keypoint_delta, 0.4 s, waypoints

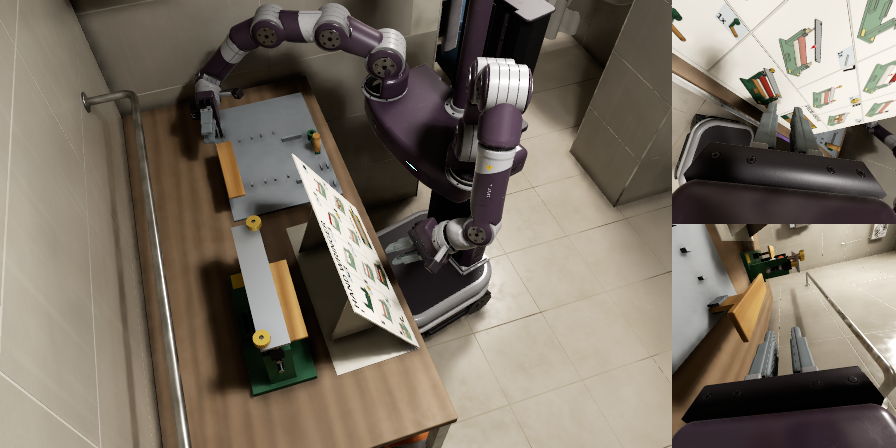R -370 1037 1086, 13 2 -99, -1 -100 -2, 22. L 103 1061 714, -73 66 17, -48 -68 55, 22. Base. Camera 1170, -2 80 60, 100 3 0

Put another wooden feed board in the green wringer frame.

R468540503495500499496500499 L500500500 B500500500
